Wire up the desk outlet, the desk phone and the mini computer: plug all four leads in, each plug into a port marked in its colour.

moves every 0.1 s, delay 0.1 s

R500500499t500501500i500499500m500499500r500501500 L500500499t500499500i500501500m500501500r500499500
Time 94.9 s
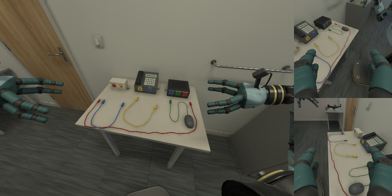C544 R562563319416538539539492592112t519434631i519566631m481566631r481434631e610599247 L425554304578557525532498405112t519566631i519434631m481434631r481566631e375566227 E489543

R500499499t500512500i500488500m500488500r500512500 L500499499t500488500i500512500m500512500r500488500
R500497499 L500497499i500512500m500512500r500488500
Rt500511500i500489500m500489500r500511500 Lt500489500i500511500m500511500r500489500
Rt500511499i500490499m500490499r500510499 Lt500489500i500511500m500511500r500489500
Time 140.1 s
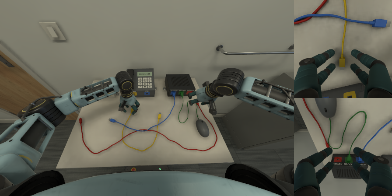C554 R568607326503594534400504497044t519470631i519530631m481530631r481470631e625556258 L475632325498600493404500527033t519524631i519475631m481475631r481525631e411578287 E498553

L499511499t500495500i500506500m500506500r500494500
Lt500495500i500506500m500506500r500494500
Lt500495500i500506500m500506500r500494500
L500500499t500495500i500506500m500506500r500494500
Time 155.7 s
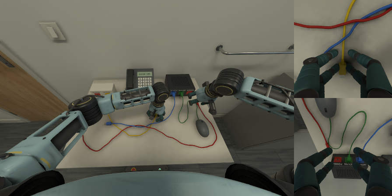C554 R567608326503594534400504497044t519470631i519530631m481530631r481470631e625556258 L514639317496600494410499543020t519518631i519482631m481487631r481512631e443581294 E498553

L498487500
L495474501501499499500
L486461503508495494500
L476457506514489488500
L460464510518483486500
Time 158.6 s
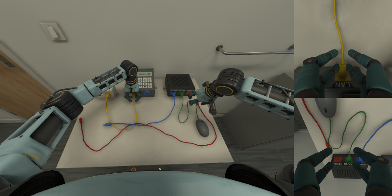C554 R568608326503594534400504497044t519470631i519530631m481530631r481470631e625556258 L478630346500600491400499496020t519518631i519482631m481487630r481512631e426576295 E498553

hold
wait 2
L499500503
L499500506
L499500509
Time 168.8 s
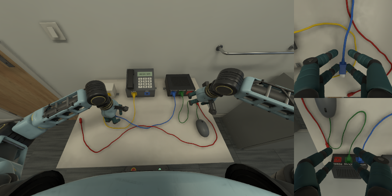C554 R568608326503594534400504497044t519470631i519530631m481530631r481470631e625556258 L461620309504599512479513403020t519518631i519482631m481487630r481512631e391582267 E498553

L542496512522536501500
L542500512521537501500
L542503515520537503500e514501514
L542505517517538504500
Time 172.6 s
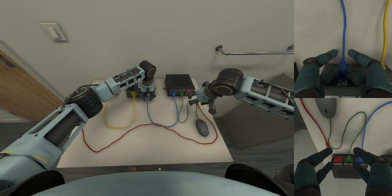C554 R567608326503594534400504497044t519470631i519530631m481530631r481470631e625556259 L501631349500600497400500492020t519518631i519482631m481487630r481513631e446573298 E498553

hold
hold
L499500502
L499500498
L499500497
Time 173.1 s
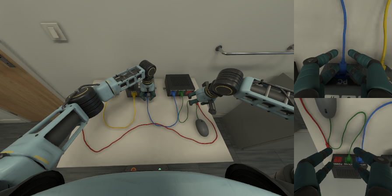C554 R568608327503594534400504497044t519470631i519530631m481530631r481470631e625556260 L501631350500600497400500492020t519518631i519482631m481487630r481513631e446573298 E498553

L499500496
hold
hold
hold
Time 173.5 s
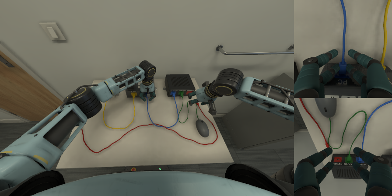C554 R567608326503594534400504497044t519470631i519530631m481530631r481470631e625556258 L501630348500600497400500492020t519518631i519482631m481487630r481513631e444573297 E498553

hold
Rt500498501i500502500m500502501r500498501
Rt500489503i500511502m500511503r500489503
Rt500477502i500523502m500524502r500477502
Rt500470500i500531500m500531500r500469500
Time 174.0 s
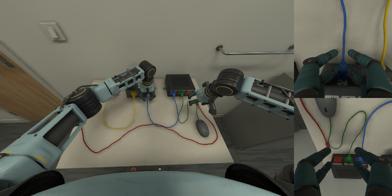C554 R567608326503594534400504497056t519463633i519535633m481535633r481464633e625556258 L501630347500600497400500492020t519518631i519482631m481487630r481513631e444574297 E498553

Rt500475498i500527498m500527498r500473498
hold
Rt500494498
Rm500503499
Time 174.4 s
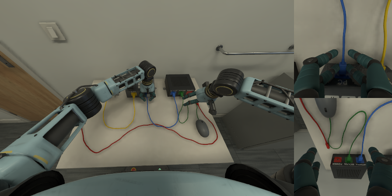C554 R567608326503594534400504497112t519435632i519564632m481564632r481435632e625556258 L501630347500600497400500492020t519518631i519482631m481487630r481513631e444574297 E498553

hold
R503504500t500512500i500488499m500488499r500512499 Lm500532480r500467479
R511513503499500500500 L499500498m500501500r500501500
R522525506493498500500t500511500r500510499 L499493496t500502500i500498500m500498500r500502500
R533536508483494499500t500511499i500489499m500490499r500510499 L500481493t500505500i500495500m500496500r500504500
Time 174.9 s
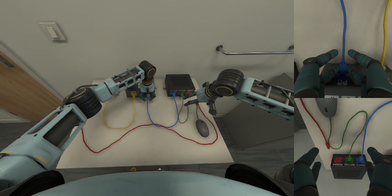C554 R568609326503594534400504497098t519443632i519558632m481558632r481442632e625556257 L501630347500600497400500492020t519518631i519482631m481486630r481513631e444574297 E498553

R540542510473492499500t500511498i500488498m500488499r500511500 L490470486502500500500t500511500i500489500m500488500r500513500
R542544511466490499500t500512492i500487493m500488494r500512495 L473463480504501501500t500510500i500490500m500485500r500517499
R538542510469491500500t500515484i500485486m500486487r500512488 L454466475507501501500m500489500r500512500e438496495
R530538508479494500500t500515483i500484483m500483482r500517482 L439471473509501501500
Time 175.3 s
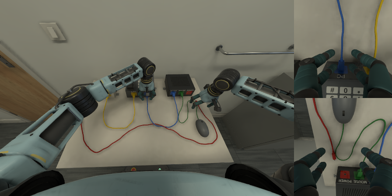C554 R580622329502599511401503489071t519457629i519544629m481545630r481454630e623559261 L498623345500600499400500493038t519527631i519473631m481476631r481524631e438573297 E498553

R521528504489497500500t500512487i500487486m500486485r500514484 L431479472510501502500m500498500
R512516501t500508492i500491490m500490489r500511488 L428483472511501502500
Rt500503497i500497496m500497496r500507493 L427487473511501503500
Rt500502498i500498497m500498497r500503497 L426489474512501503500
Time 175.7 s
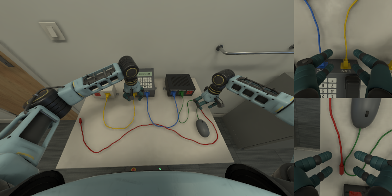C554 R589632331501600491401499483038t519474611i519528612m481527612r481472613e620563267 L479615336499599511400500494043t519530631i519470631m481471631r481530631e414571291 E498553

Ri500499500m500499500r500501500 L426490475511501503500
Rt500506497i500491496m500491496r500508497 L426491475511501503500
Rt500501500i500498499m500498499r500501499 L426491475510501503500
Rt500505497i500491495m500491495r500509495 L426491475509501503500
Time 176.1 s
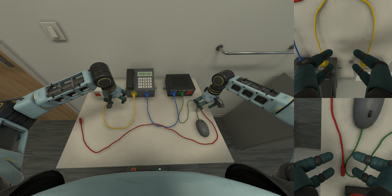C554 R589633331501600491401500483032t519477608i519524610m481524610r481476610e620563267 L456611329497597525400498495043t519530631i519470631m481470631r481530631e393569276 E498553

Rt500498501i500503500m500502500r500498500 L431490477507500502500
Ri500503501m500503501 L441492480504500502500
L458493486502500501500
R500500500 L476496492
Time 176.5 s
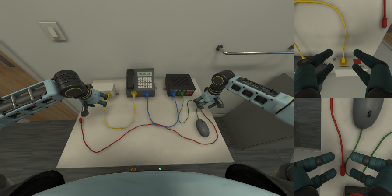C554 R589632331501600491401500483028t519477608i519522608m481521608r481479608e620564268 L434608322495594533400497495043t519530631i519470631m481470631r481530631e378561255 E498553

hold
hold
hold
hold
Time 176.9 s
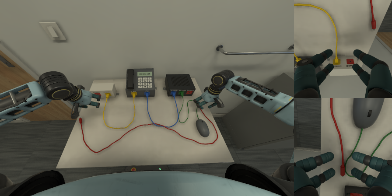C554 R589633332501600491401500483031t519476609i519524609m481524609r481477609e620564268 L428607320495594534400496496043t519530631i519470631m481470631r481530631e376558248 E498553

R499504507500503500500
R499509515499506500500
R499518520499508500500
R499524518499508500500
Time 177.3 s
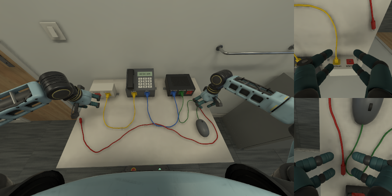C554 R589634335501600491401500487031t519476609i519524609m481524609r481477609e619565270 L428607320495594534400496495043t519530631i519470631m481470631r481530631e376558249 E498553

R499523511500506499500
R500517505
R506510502
R511505501
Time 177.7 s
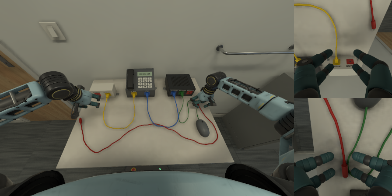C554 R589641338501599490400500493031t519476609i519524609m481524609r481477609e615568274 L428607320495594534400496495043t519530631i519470631m481470631r481530631e376558248 E498553

R515503501
R514503501
R510504500500500500500
R505506500
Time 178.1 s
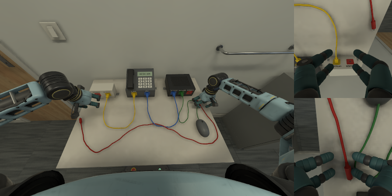C554 R593643339501599490400500493031t519476609i519524609m481524609r481477609e615568274 L428607320495594534400496495043t519530631i519470631m481470631r481530631e376558248 E498553

hold
hold
hold
Rr500499501
hold
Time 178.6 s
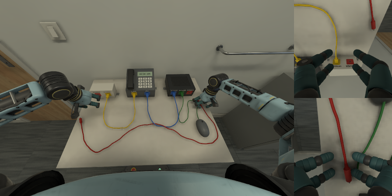C554 R594644339501600490400500493031t519476609i519524609m481524608r481476609e615569274 L428607320495594534400496495043t519530631i519470631m481470631r481530631e376558249 E498553

hold
R501501499500493500500t500505500i500495500m500496501r500504501
R502501499500488500500
R502502499499488500500t500505500i500495500m500496500r500505500
Rt500505500i500495500m500495500r500505500
Rt500505500i500495500r500504500
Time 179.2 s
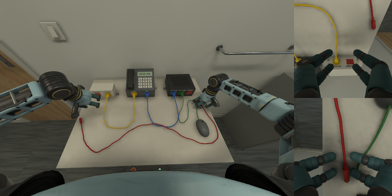C554 R595644339502600490401500484022t519481609i519519609m481520608r481480609e615569274 L428607320495594534400496495043t519530631i519470631m481470631r481530631e376558249 E498553

R500502499500499500500t500505500i500495500m500496501r500504501
Rt500505500i500495500m500496501r500504501
Rt500505500i500495500m500496501r500504501
Rt500505500i500495500m500496501r500504501
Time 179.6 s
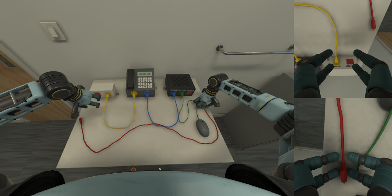C554 R595644339502600490402500481011t519487609i519514609m481515608r481485608e615569274 L428607320495594534400496495043t519530631i519470631m481470631r481530631e376558249 E498553

Rt500505500i500495500m500501501r500499501
Rt500505500i500495500
Rt500504500i500495500
Rt500505500i500495500
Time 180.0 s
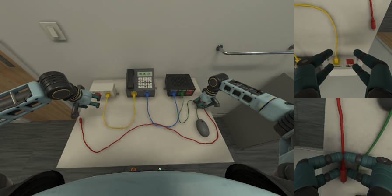C554 R595644340502600491402500481000t519493609i519508609m481514608r481487608e615569274 L428607320495594534400496495043t519530631i519470631m481470631r481530631e376558249 E498553

Rt500505499i500494499
Rt500506499i500494499
Rt500503497i500496496m500499500r500501500
Rt500504496i500493495m500496499r500504499
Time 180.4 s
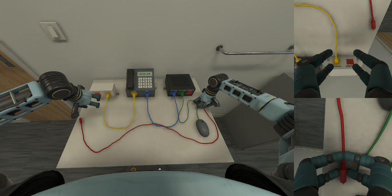C554 R595644340502600490402500481000t519495611i519508612m481514608r481486608e615569274 L428607320495594534400496495043t519530631i519470631m481470631r481530631e376558249 E498553

Rt500506494i500491492m500493497r500507497
Rt500507494i500489492m500492496r500508496
R500502499t500512489i500482484m500486490r500514490e499498502
R500504499t500516483i500476474m500479481r500521481e498498504
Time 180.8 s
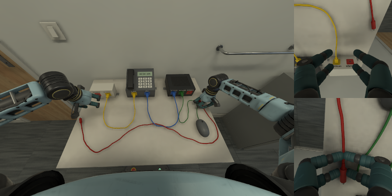C554 R595644339502600490402500481000t519495610i519508611m481513608r481488608e615569274 L428607320495594534400496495043t519530631i519470631m481470631r481530631e376558249 E498553

R501505499t500518481i500475470m500478478r500522478
hold
R501505499
Rm500479479
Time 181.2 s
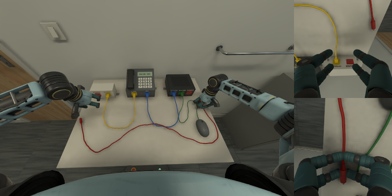C554 R595645340502600491402500481000t519495610i519507610m481511607r481489607e615568275 L428608321495594534400496495043t519530631i519470631m481470631r481530631e376558249 E498553

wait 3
R499492499
R497479499500500500500i500476471
R488466500500503500500
R477459500499506500500
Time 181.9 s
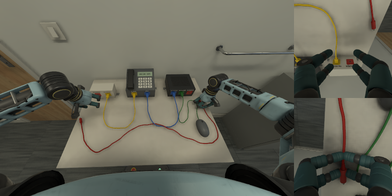C554 R594643339502600490402500481000t519495610i519507610m481511607r481489607e615568274 L428608320495594534400496495043t519530631i519470631m481470631r481530631e376558249 E498553

R462469500498509500500
R453483502498511500500
R455499504498509500500
R465508506
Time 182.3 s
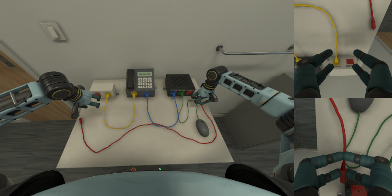C554 R585633340501599489401500489000t519495610i519507610m481511607r481489607e614566276 L428608320495594534400496495043t519530631i519470631m481470631r481530631e376558249 E498553

R479509504499503500500
hold
hold
hold
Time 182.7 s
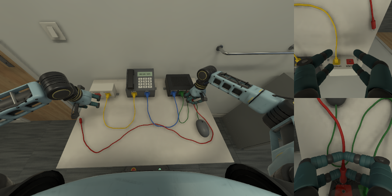C554 R576635341501599488400500495000t519495610i519507610m481511607r481489607e610568280 L428608320495594534400496495043t519530631i519470631m481470631r481530631e376558248 E498553

hold
hold
R500500506499500500500
R500500513498500500500
R499500516
